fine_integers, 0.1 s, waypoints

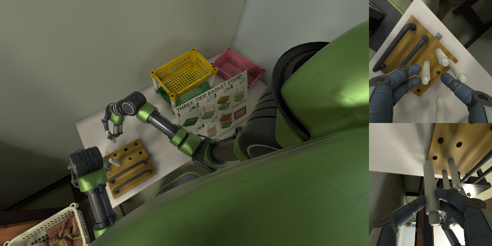R 492 121 197, -16 62 -76, -96 -28 -3, 13, tips 0 -14 143, 12 15 145, -12 16 146. L 382 210 185, 2 1 -100, 79 61 2, 33, tips 0 26 145, 12 -24 147, -12 -24 147. Base. Camera 83 -31 905, 35 -22 -91, -52 -85 0
49249,12060,19719,-20937,15486,7403,1265,0,-1399,14308,1151,1503,14537,-1152,1648,14591,38217,20978,18494,13842,28050,208,3264,0,2557,14519,1152,-2392,14671,-1152,-2442,14671,0,0,0

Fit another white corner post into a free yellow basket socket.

52134,7028,23265,-20146,15847,7406,8,0,1300,12808,1152,-797,13437,-1151,-952,13291,39841,18526,17831,16515,26672,51,3302,0,2604,14517,1152,-2413,14674,-1151,-2402,14623,-48,-18,1
